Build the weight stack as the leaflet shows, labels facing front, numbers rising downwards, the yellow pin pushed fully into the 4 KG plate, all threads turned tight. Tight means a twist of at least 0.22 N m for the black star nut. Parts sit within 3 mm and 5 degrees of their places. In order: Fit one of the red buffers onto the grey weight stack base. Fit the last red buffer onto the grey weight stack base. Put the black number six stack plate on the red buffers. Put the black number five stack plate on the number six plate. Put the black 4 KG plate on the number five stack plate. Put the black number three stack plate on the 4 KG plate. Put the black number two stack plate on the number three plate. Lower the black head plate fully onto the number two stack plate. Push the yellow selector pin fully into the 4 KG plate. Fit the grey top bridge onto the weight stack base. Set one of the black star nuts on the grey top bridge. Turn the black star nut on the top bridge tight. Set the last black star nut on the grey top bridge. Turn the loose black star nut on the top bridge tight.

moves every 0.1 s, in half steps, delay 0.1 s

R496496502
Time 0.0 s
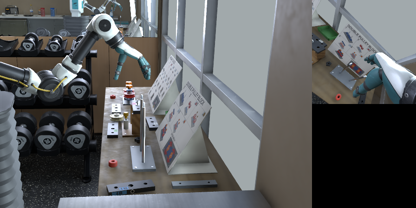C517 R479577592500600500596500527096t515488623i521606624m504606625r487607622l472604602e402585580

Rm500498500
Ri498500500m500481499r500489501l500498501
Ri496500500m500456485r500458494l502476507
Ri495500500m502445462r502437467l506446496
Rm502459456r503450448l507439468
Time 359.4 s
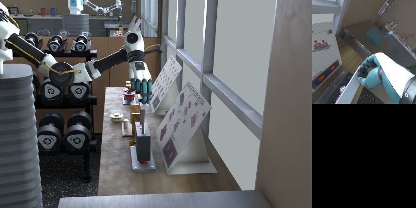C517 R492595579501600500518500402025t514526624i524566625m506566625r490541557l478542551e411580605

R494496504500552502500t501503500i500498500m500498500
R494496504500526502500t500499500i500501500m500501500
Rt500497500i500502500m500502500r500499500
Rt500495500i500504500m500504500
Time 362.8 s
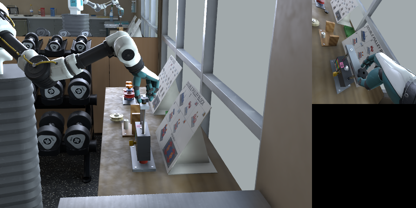C517 R492595579500600500567500574032t515524624i523570625m506571624r490540565l478539559e402569570

Rt500502500m500499500
Rt501514497i499493498m500494497r500501498l501501498
R496496500498506500500t502525493i499488497m500489496r500500497
R496496500498532500500t503529490i498486495m500486494r500500497l501500497
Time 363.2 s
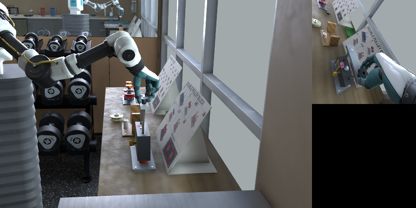C517 R492595579500600500566500575027t515525624i524566625m506568625r490540565l479539559e402569570

R498496500500562500500t503526491i498487496m500488496r500500497l501500497
R498496500500586500500t502525492i498486496m500488496r500500497
R498496500500594500500t502523493i498487497m500489497r500500497l500500498
R498496502500602500500t502520494i498488497m500490497r500500497l500500498
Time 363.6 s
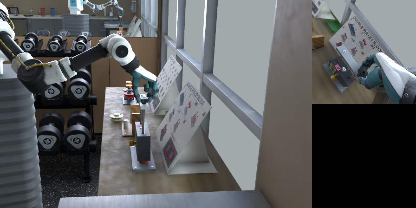C517 R492595579500600500591500542024t515527624i525565625m506567625r490540561l479540555e396572566

R498496502500610500500t502517495i498491497m500492497l500500498
R498498502500620498500t501512497i498493498m500494498r500501497l500501498
R496496500500622500500t501509498i498494499m500496499l500501498
R496496500500624500500t501508498i498495499
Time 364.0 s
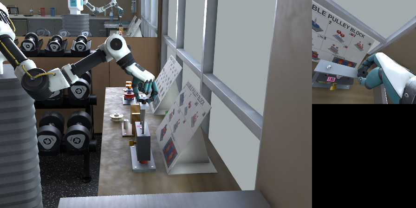C517 R492595579501600500595499470025t515526624i524565625m506567625r490540558l478540553e395582574

R496498502500622502500r500501499l500501499
R496498502498622502500m500497499l500501499
R494498502498624502500r500501499
R494496502498614502500t501510498i499494498m500496499r500501499
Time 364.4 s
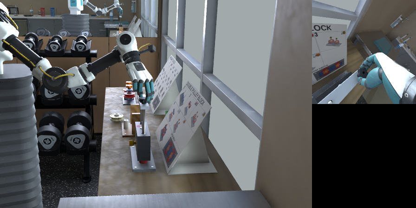C517 R492595579501600501544500410026t516525624i524566626m506567625r490541557l478542551e406584598

R494496502500594502500t501511498r499502499
R494496502500566502500t500505499i499497499m500498499r500501500
R494496502500536500500t500499500i500500501m500499500r500499501
Rt500498500i500502500m500502500
